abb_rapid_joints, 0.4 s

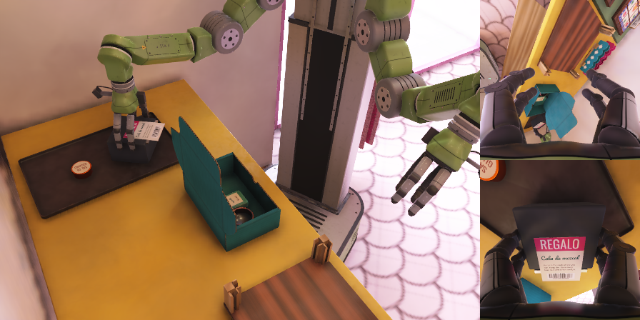R joints 24 -21 66 59 133 130 -95, 440 -355 76, 0 0 -100, -91 -41 0, 114, tips 18 -65 148, 18 65 148, -18 65 148, -18 -65 148. L joints 49 -8 48 93 115 -163 -130, 450 395 252, 52 -29 -81, 85 8 52, 80, tips 18 48 147, 18 -47 147, -18 -47 147, -18 47 147. Torso joints 695. Base. Camera 1124 437 922, -61 -39 -69, -53 85 0
T_ROB_R: MoveAbsJ [23.8,-20.9,66.1,58.5,132.8,130.5,-95.2], vmax, fine, tool0;
T_ROB_R: g_MoveTo 113.7;
T_ROB_R: Set_thumb [18.0,-65.1,147.9];
T_ROB_R: Set_index [18.4,64.6,148.1];
T_ROB_R: Set_middle [-18.4,64.7,148.3];
T_ROB_R: Set_ring [-18.4,-64.6,148.0];
T_ROB_L: MoveAbsJ [48.9,-7.5,47.9,93.5,114.7,-163.3,-130.3], vmax, fine, tool0;
T_ROB_L: g_MoveTo 79.5;
T_ROB_L: Set_thumb [18.4,48.2,147.1];
T_ROB_L: Set_index [18.4,-47.4,146.6];
T_ROB_L: Set_middle [-18.4,-47.4,146.6];
T_ROB_L: Set_ring [-18.4,47.4,146.6];
Set_torso [694.9];
Set_base [0.0,0.0,0.0];

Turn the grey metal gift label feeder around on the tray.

T_ROB_R: MoveAbsJ [23.8,-20.5,65.8,58.4,132.9,130.2,-95.1], vmax, fine, tool0;
T_ROB_R: g_MoveTo 116.8;
T_ROB_R: Set_thumb [17.9,-66.2,147.8];
T_ROB_R: Set_index [18.4,65.9,148.0];
T_ROB_R: Set_middle [-18.4,66.0,148.2];
T_ROB_R: Set_ring [-18.4,-65.7,148.0];
T_ROB_L: MoveAbsJ [48.8,-7.3,47.6,93.6,114.5,-163.1,-130.4], vmax, fine, tool0;
T_ROB_L: g_MoveTo 79.7;
T_ROB_L: Set_thumb [18.4,48.6,147.0];
T_ROB_L: Set_index [18.4,-47.5,146.7];
T_ROB_L: Set_middle [-18.4,-47.5,146.7];
T_ROB_L: Set_ring [-18.4,47.5,146.7];
